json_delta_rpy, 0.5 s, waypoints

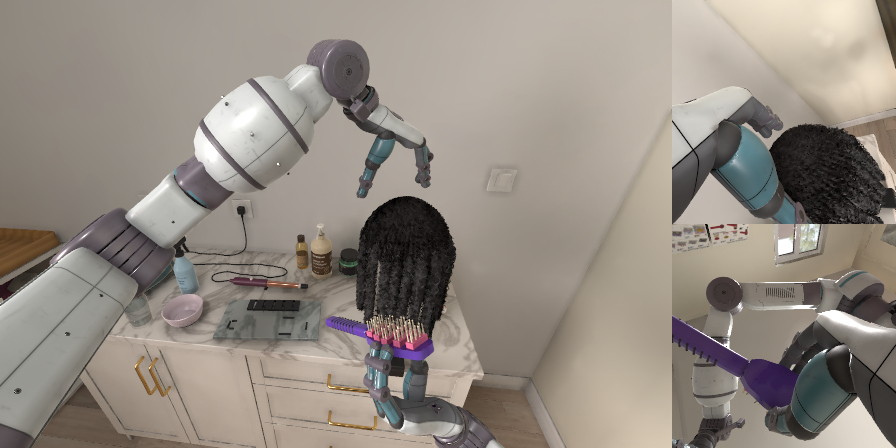R 474 -57 353, 43 21 88, -69 71 17, 53, tips 21 20 153, 30 93 154, 6 94 154. L 729 -57 535, 16 0 -99, -40 91 -7, 119, tips 21 13 152, 30 -130 153, 6 -130 155. Base. Head 6 29. Camera 152 9 750, 87 9 -48, 10 -100 0

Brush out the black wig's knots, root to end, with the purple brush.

{"right": {"position": {"x": 12.7, "y": -36.5, "z": 5.5}, "rotation": {"roll": 10.5, "pitch": 17.0, "yaw": 9.8}, "grip": 0.32, "thumb": {"thumb_x": 4.5, "thumb_y": 47.2, "thumb_z": -15.1}, "index": {"index_x": -0.8, "index_y": -32.4, "index_z": -9.8}, "middle": {"middle_x": 0.4, "middle_y": -18.4, "middle_z": -5.2}}, "left": {"position": {"x": 59.3, "y": -55.6, "z": -16.8}, "rotation": {"roll": -0.1, "pitch": 9.0, "yaw": -0.1}, "thumb": {"thumb_x": 0.0, "thumb_y": -0.2, "thumb_z": 0.9}, "index": {"index_x": -0.1, "index_y": 0.2, "index_z": 0.3}, "middle": {"middle_x": 0.1, "middle_y": 0.4, "middle_z": 0.1}}, "base": {"forward": -0.1, "left": -0.2, "turn_left": 0.0}}
